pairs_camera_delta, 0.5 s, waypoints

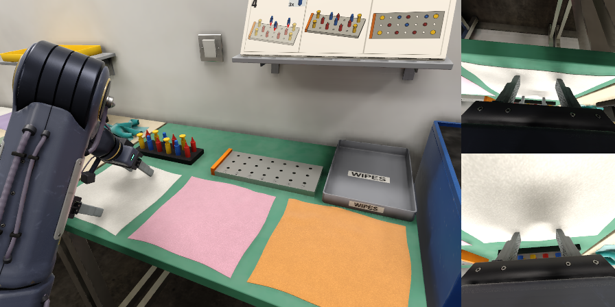R -267 47 833, 30 44 85, -90 -16 40, 65. L -351 133 692, 33 34 88, -90 -16 40, 65. Base. Camera 451, -7 -87 -49

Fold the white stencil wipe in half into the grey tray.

R: position x=+0 y=+2 z=+1 rotation rx=+0.0 ry=+0.0 rz=+0.0 grip=-9 | L: position x=+0 y=+1 z=+1 rotation rx=-0.1 ry=+0.0 rz=+0.0 grip=-9 | base forward=+0 left=+0 turn_left=+0.0
